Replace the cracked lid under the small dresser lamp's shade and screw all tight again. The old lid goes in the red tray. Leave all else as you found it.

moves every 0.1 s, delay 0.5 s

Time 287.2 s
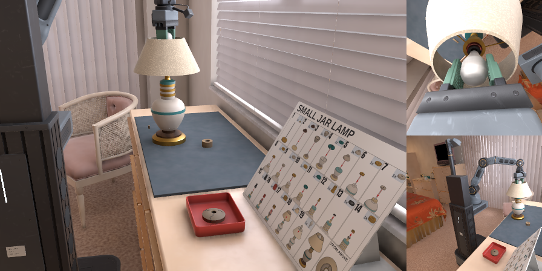C519 R467533584500600500441500420044e395475540

R500500499500559500500
R500500499500560500500
R500500500499561500500
R500500500499560500500
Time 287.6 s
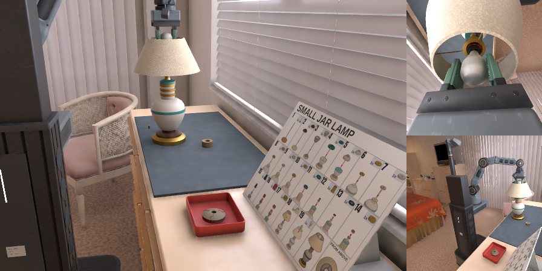C519 R467533584500600500401500484044e395475540

R500500499500559500500
R500500499500560500500
R500500500500561500500
R500500500500561500500
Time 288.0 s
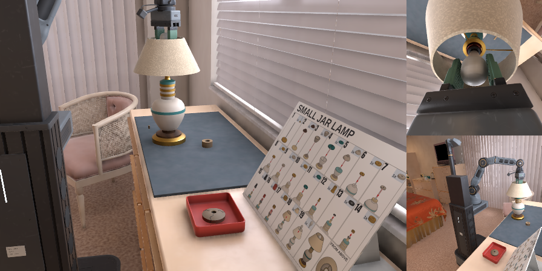C519 R467533584500600500435500576044e395475540

R500500500500560500500
R500500500500559500500
R500500500500559500500
R500500500500560500500
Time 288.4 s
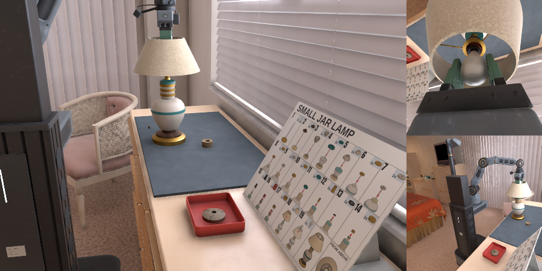C519 R467533584500600500519500598044e395475540

R500500500500560500500
R500500500500561500500
R500500500500560500500
R500500500500556500500
